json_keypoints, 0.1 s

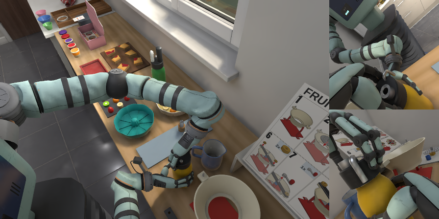R 486 126 896, 79 56 -25, 58 -81 0, 61, tips 13 4 104, 18 77 105, 4 78 105. L 482 125 972, 0 0 -100, 85 53 0, 54, tips 13 -5 105, 18 -71 105, 3 -71 106. Base. Camera 407 -190 1594, 8 65 -76, 98 -21 -7
{"right": {"points": [391.1, 58.4, 925.3, 462.1, 159.0, 895.8, 509.3, 93.1, 895.9], "thumb": [13.0, 4.0, 104.3], "index": [18.0, 76.8, 105.3], "middle": [3.9, 78.3, 105.4]}, "left": {"points": [482.5, 124.3, 1092.2, 513.4, 144.0, 972.1, 451.1, 105.0, 972.2], "thumb": [13.4, -5.0, 104.6], "index": [17.6, -70.9, 105.2], "middle": [2.8, -71.4, 105.6]}, "base": [0.0, 0.0, 0.000]}

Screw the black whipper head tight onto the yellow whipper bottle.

{"right": {"points": [391.2, 58.3, 925.3, 466.4, 153.0, 895.9, 504.9, 99.4, 895.9], "thumb": [16.7, 46.0, 94.3], "index": [16.4, 47.7, 102.2], "middle": [3.8, 61.4, 103.4]}, "left": {"points": [482.4, 124.1, 1095.5, 512.9, 145.1, 975.4, 451.2, 103.3, 975.6], "thumb": [13.4, -4.0, 104.6], "index": [17.8, -71.8, 105.1], "middle": [2.9, -72.4, 105.6]}, "base": [0.1, -0.1, 0.000]}
